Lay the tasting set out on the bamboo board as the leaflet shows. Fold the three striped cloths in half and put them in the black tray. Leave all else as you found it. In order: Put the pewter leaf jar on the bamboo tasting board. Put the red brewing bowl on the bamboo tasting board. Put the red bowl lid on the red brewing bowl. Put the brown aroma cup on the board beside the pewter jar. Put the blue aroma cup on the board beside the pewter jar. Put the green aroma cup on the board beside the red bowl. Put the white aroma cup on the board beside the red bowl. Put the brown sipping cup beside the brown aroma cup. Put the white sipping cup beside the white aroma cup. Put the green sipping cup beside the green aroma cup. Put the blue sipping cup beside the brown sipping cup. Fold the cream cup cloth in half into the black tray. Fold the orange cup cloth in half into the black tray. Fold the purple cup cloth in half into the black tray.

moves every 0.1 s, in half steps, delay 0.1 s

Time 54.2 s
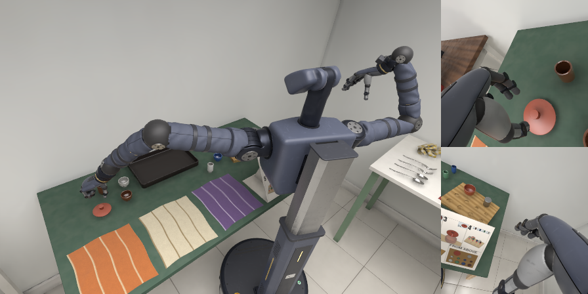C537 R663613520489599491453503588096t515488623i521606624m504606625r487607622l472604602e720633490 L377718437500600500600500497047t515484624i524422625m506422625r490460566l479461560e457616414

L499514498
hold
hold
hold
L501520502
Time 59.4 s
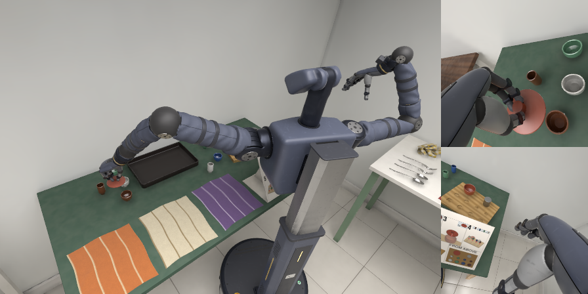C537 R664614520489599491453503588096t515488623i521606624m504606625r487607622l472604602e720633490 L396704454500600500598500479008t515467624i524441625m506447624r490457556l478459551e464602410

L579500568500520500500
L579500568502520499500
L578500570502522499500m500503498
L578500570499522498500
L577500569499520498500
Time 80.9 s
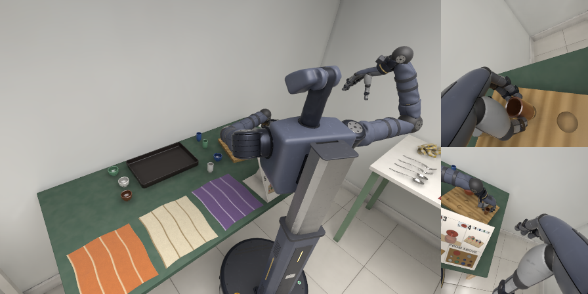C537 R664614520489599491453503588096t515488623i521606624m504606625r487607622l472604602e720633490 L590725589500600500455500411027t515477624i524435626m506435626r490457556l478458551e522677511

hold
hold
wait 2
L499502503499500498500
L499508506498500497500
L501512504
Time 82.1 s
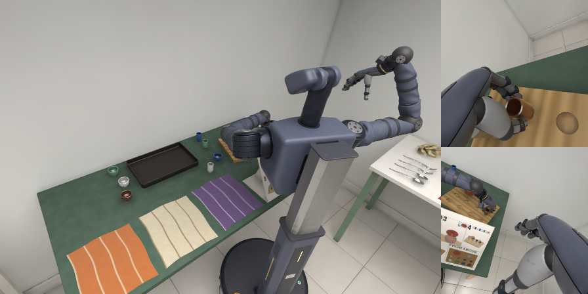C537 R664614520489599491453503588096t515488623i521606624m504606625r487607622l472604602e720633490 L590728590501600499455500410027t515477624i524435626m506435626r490457556l478458551e522676512

hold
L500500500t501491498i499506498m500503499
Lt500497500i500502500m500501500
Lt500501500i500499500m500499500
Lt500502500i500498500m500498500
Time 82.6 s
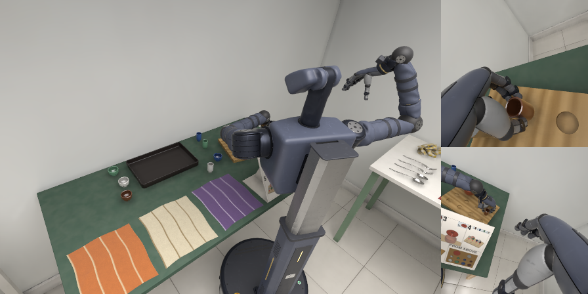C537 R664614520489599491453503588096t515488623i521606624m504606625r487607622l472604602e720633490 L590728590501600499455500410028t515478624i524434626m506435626r490457556l478458551e522676512

Lt500503500i500497500m500497500
Lt500504500i500496500m500496500
Lt500509500i500487500m500487500r500502503l500500503
Lt500505500i500489500l500501503
Li500493499m500493499r500502507l501502506
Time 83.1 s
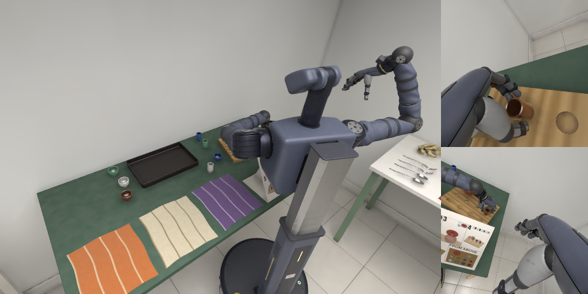C537 R664614520489599491453503588096t515488623i521606624m504606625r487607622l472604602e720633490 L590728590501600499455500410046t515485624i524424626m506425626r490458558l478459553e522676512

Lr500500504
Lr500500503l500500503
Lr500500502l500500502
Lr500500502
Lr500500502
Ll501500501
Lr500501501
Lr500501501
L500498500
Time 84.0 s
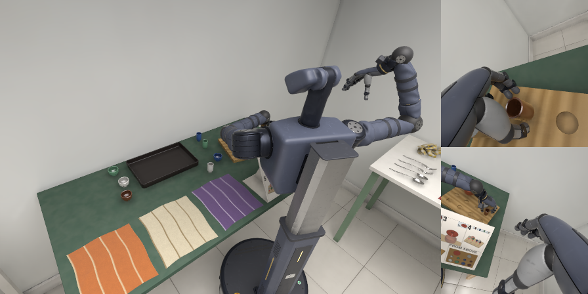C537 R664614520489599491453503588096t515488623i521606624m504606625r487607622l472604602e720633490 L590728590501600499455500410050t515486624i524420625m506421625r490460565l479461559e522676512

L500486500
L500470500
L497452499
L494440499
L473434499499494498500
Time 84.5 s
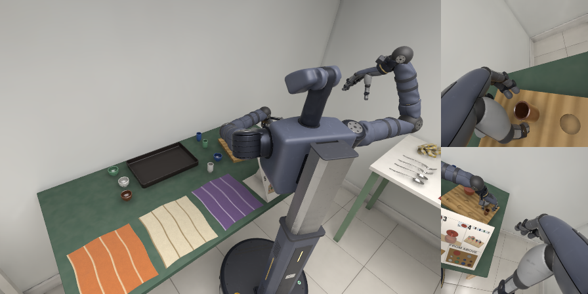C537 R664614520489599491453503588096t515488623i521606624m504606625r487607622l472604602e720633490 L590720590501600499455500411050t515486624i524420625m506421625r490460566l479461560e520674513

L447434500499488498500
L420450498500484500500e438480493
L405466499500480500500e431484486
L398482499500478500500
L398490499498478501500
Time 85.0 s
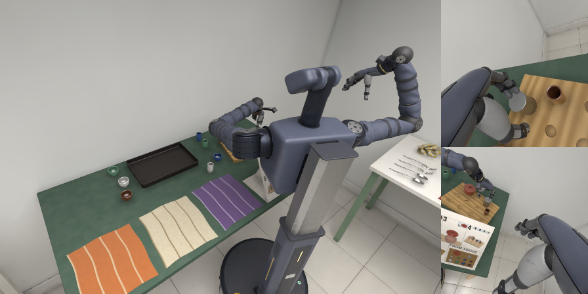C537 R663614520489599491453503588096t515488623i521606624m504606625r487607622l472604602e720633490 L571707590502600500469500405050t515486624i524420625m506421625r490460566l479461560e507668512

L398498499498478501500
L396500500498478501500
L395502498500478500500
L395498498501478502500e447494468
L395500498499478503500e451490470
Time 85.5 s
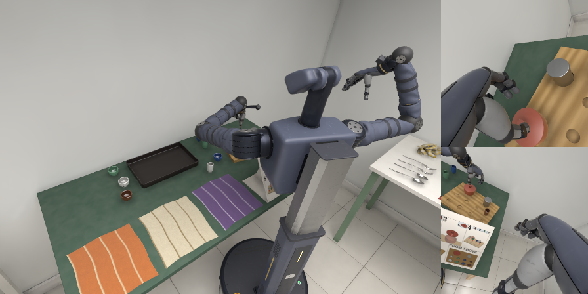C537 R664614520489599491453503588096t515488623i521606624m504606625r487607622l472604602e720633490 L542706589502600500490500401050t515486624i524420625m506421625r490460566l479461560e490669503

L398500499498478501500e456492470
L398500499500478500500e460494469
L396500500500478500500e463494470
L396500500500478500500e467492472
L398502499500478500500
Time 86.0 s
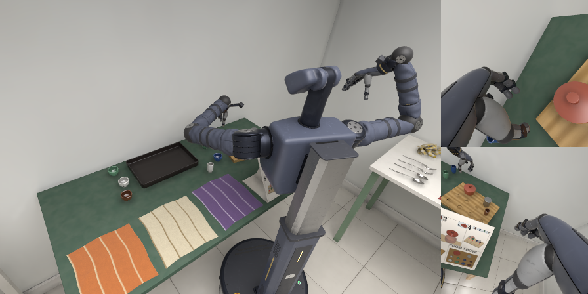C537 R664614520489599491453503588096t515488623i521606624m504606625r487607622l472604602e720633490 L514706589501600500511500401050t515486624i524420625m506421625r490460566l479461560e478667495

L398506499501476502500
L398514499499478503500
L402528498498480501500
L412544498500480500500
L435564500501486502500
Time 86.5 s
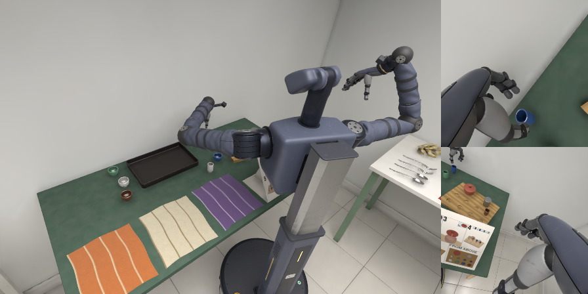C537 R664614520489599491453503588096t515488623i521606624m504606625r487607622l472604602e720633490 L486711589501600500531500405050t515486624i524420625m506421625r490460566l479461560e472666488

L461580500501492502500
L486576500e511522498
L497562499
L500544500
L502530499
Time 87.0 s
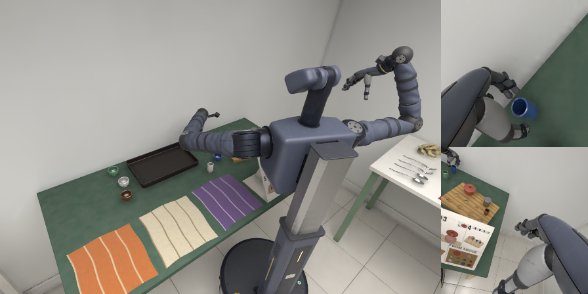C537 R664614520489599491453503588096t515488623i521606624m504606625r487607622l472604602e720632490 L478729589500600500536500407050t515486624i524420625m506421625r490460566l479461560e474672486

L500516500
hold
hold
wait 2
Lt500496500i500504500m500504500
Lt500495500i500505500
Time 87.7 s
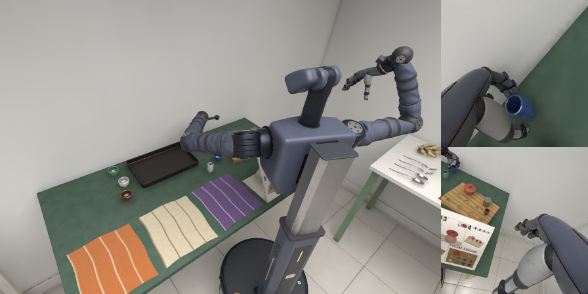C537 R664614520489599491453503588096t515488623i521606624m504606625r487607622l472604602e720633490 L479732589500600500536500407050t515486624i524420625m506421625r490460566l479461560e475674487

Lt500495500i500505500m500504500
Lt500496500i500505500m500504500
Lt500496500i500505500m500504500
Lt500496500i500505500m500504500
Lt500496500i500505500m500504500
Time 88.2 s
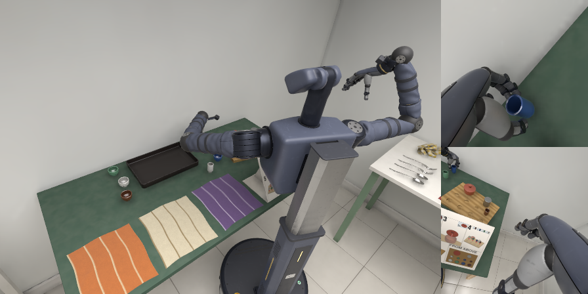C537 R664614520489599491453503588096t515488623i521606624m504606625r487607622l472604602e720633490 L478732589500600500536500407035t515479624i524429625m506428625r490460566l479461560e475674487

Lt500495500i500505500m500504500
Lt500495500i499500500m500504500
Lt500501500m500504501
Lm500501501
Lt501494498i500505499m500501499
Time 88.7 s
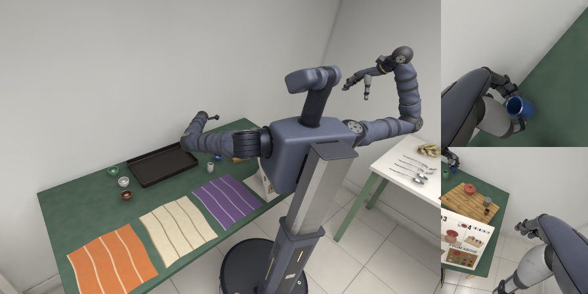C537 R664614520489599491453503588096t515488623i521606624m504606625r487607622l472604602e720633490 L478732589500600500536500407030t515477625i523430626m506433626r490460566l479461560e475674487

Lt501488498i500506499m500502498r500500497l500500497
Lt501491498i500505499
Lt501491499i500506499m500503499r500500497
Li499506499r500500497l501500498
Ll501499498
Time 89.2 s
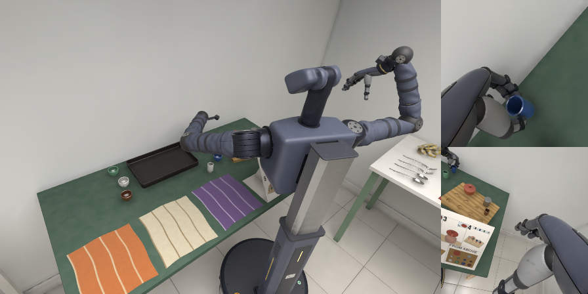C537 R664614520489599491453503588096t515488623i521606624m504606625r487607622l472604602e720633490 L478732589500600500536500407027t515475624i524431626m506433625r490460563l479460557e475674487

Lt501491498r500500497l500499498
Lr500500497l500500498
L500498500i499507498m500503499l500500498
L500486500t501491498r500499498l500499498
L500470500t501490498l500499498
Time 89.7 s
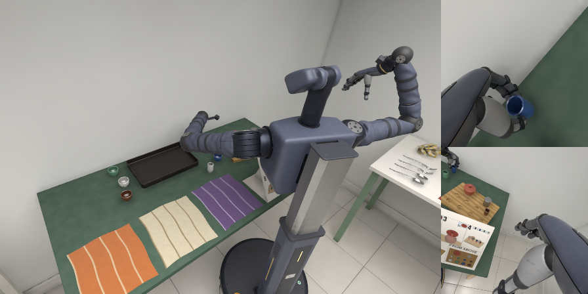C537 R663614520489599491453503588096t515488623i521606624m504606625r487607622l472604602e720633490 L479732589500600500536500407027t515475625i524432625m506433625r490460558l479460553e475674486

L500454500r500499499
L502440499r499499499l500499499
L511424498500502500500
L522414497500508500500t501489497r500499499
L545420496500516500500i499507498r500499499e489470505
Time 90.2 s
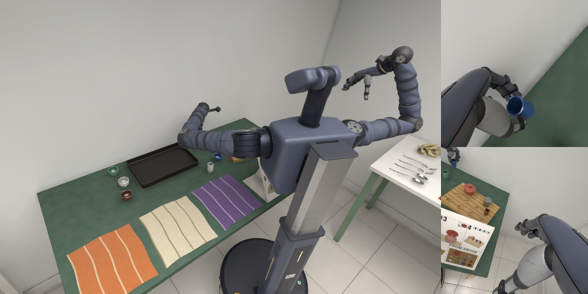C537 R663614520489599491453503588096t515488623i521606624m504606625r487607622l472604602e720633490 L480716588500600501535501406027t515475625i523432625m506434625r490459557l478458551e472669486

L569432495499524498500t501488497i499508498m500504499r500498499e494472509
L585450494497530499500
L595468492498534501500
L600484491500536500500
L601492493499536498500
